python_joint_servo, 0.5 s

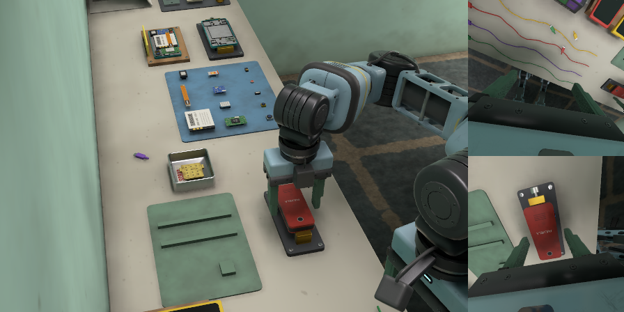R joints 1 79 45 127 89 -105 132, 348 -463 48, 0 -1 -100, -98 21 -1, 70. L joints 153 5 -86 85 -61 98 -97, 430 -46 242, 0 0 -100, 0 -100 0, 110. Torso joints 310. Camera 777 227 805, -32 -71 -62, -91 42 -2
right.servo_j([0.010, 1.378, 0.794, 2.212, 1.559, -1.835, 2.302])
right.gripper.move(0.070)
left.servo_j([2.674, 0.087, -1.503, 1.485, -1.059, 1.715, -1.686])
left.gripper.move(0.110)
torso.move(0.310)

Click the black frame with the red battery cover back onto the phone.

right.servo_j([0.077, 1.431, 0.859, 2.184, 1.666, -1.925, 2.326])
